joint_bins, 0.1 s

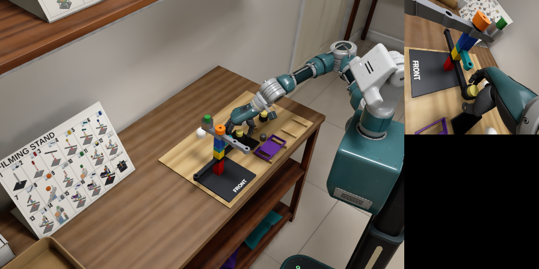R joints 89 62 -98 125 62 -51 38, 482 -113 121, 1 -1 -100, 82 57 1, 52, tips 15 13 124, 24 80 126, 6 80 125, -10 41 65, -22 40 58. Torso joints 664. Base. Camera 53 933 1179, 36 -63 -69, -87 -50 1

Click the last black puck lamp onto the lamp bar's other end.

132 130 131 129 135 125 125 138 128 128 128 128 128 128 128 128 128 128 128 128 128 128 128 128 128 128 128
